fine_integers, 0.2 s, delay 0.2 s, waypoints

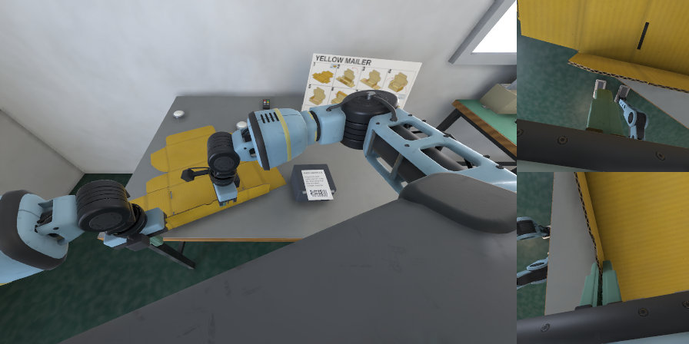R 448 -15 54, 0 18 -98, 100 3 0, 3. L 399 180 47, -1 0 -100, 2 -100 0, 0. Base. Head -21 52. Camera 168 -27 538, 57 -22 -79, -36 -93 0
44846,-1478,5417,-20909,-21610,-1909,264,39906,17979,4701,31390,323,-166,0,0,0,0,-3720,9136

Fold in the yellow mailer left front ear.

44888,-1455,5328,-20905,-21585,-1900,41,45695,20170,4145,31306,363,-121,12,-20,-56,0,-3720,9132
